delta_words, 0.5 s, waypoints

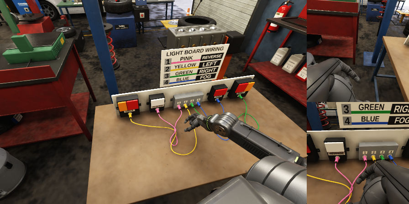R 157 555 400, -62 79 0, 17 13 98, 26, tips 12 13 104, 13 66 105, 5 37 63, -8 34 55, -18 33 50. L -472 523 92, 61 76 20, 56 -24 -80, 26, tips 12 -12 104, 13 -66 106, 5 -36 62, -8 -34 55, -18 -33 50. Base. Head -27 45. Camera 694, 0 70 71, 100 0 0

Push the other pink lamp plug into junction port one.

R left 10 up 10 near 44 tipaway 3 ccw 7 open 1t500500500i500500500m500500500l500500500 L right 0 open 1t500500500i500499500m500500500r500500500l500500500 B500500500
